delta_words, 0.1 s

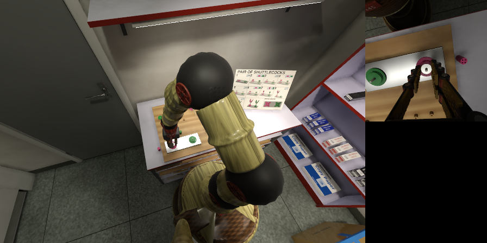R -62 845 349, 0 100 0, -99 0 -12, 24. Camera 901, 0 85 52, 100 0 0

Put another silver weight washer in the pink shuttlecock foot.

R right 1 down 1 near 1 open 15
